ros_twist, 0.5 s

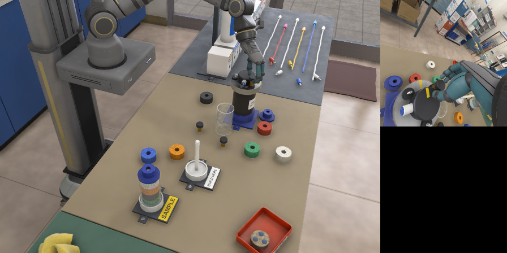R 628 -20 202, -1 1 -100, 68 -73 -2, 33, tips 13 17 104, 18 64 106, 3 62 105. Base. Camera 783 -994 830, -27 70 -66, 93 37 1

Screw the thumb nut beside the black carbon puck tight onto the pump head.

twist: {linear: {x: -0.001, y: 0.000, z: 0.000}, angular: {x: 0.01, y: 0.00, z: 1.87}}
gripper: {position: 0.032}
thumb: {thumb_x: 0.000, thumb_y: 0.000, thumb_z: 0.000}
index: {index_x: 0.000, index_y: -0.004, index_z: 0.000}
middle: {middle_x: 0.000, middle_y: 0.000, middle_z: 0.000}
cmd_vel: {linear: {x: 0.000, y: 0.000}, angular: {z: 0.000}}
